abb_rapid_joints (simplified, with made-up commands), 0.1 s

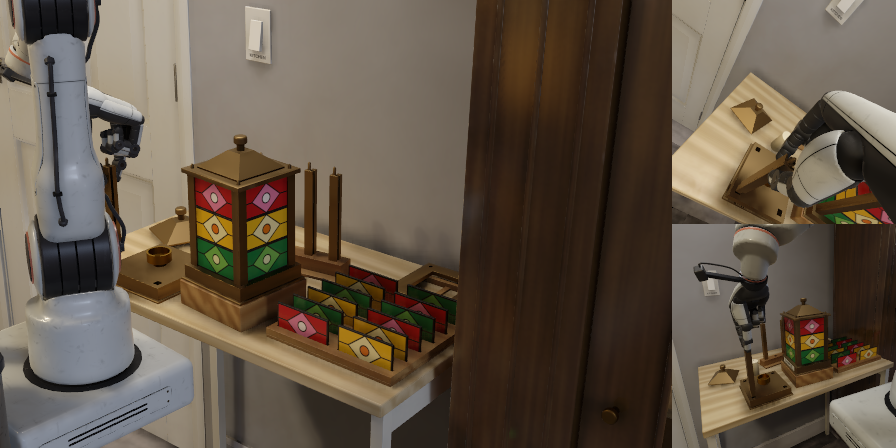R joints -64 -10 127 -61 59 69, 362 356 216, 4 0 -100, 100 8 4, 3, tips 22 50 176, 23 83 177, 10 64 89, -14 61 80, -31 59 72. Torso joints 477. Base. Camera -649 -1172 850, 68 63 -38, 69 -73 1
MoveAbsJ [-63.5,-10.0,126.8,-60.7,58.9,68.8], v10, fine, tool0;
g_MoveTo 2.5;
Set_thumb [21.6,49.8,175.9];
Set_index [22.5,83.4,177.5];
Set_middle [9.7,63.8,89.4];
Set_ring [-14.1,60.5,79.9];
Set_little [-30.9,59.0,72.3];
Set_torso [477.5];
Set_base [0.0,0.0,0.0];

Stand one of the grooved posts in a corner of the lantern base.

MoveAbsJ [-63.5,-9.7,126.9,-61.0,59.0,69.5], v20, fine, tool0;
g_MoveTo 0.0;
Set_thumb [22.7,63.2,171.9];
Set_index [24.3,71.2,173.3];
Set_middle [9.7,63.8,89.2];
Set_ring [-14.7,60.2,80.3];
Set_little [-30.3,58.6,72.8];
Set_base [0.0,-0.1,0.0];
